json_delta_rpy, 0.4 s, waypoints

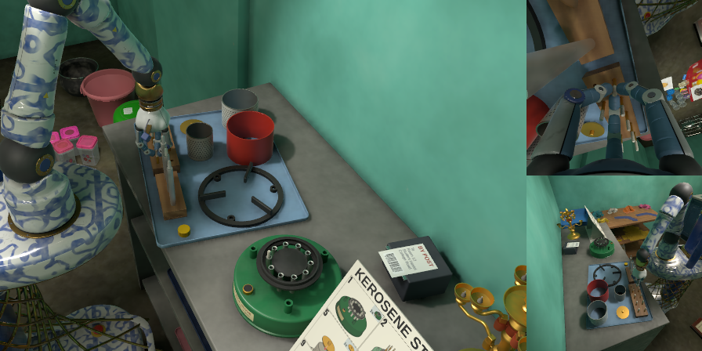R 338 219 80, 0 -1 -100, -68 73 0, 8, tips 0 -12 146, 10 6 146, -10 6 147. Base. Camera 284 -960 1052, 22 70 -68, 96 -26 4

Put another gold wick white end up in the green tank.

{"arm": {"position": {"x": 0.2, "y": 0.2, "z": 8.6}, "rotation": {"roll": 0.1, "pitch": -0.1, "yaw": 0.0}, "grip": 0.00, "thumb": {"thumb_x": 0.0, "thumb_y": 6.0, "thumb_z": -2.4}, "index": {"index_x": -8.1, "index_y": -4.8, "index_z": -3.8}, "middle": {"middle_x": 8.1, "middle_y": -4.9, "middle_z": -3.8}}}
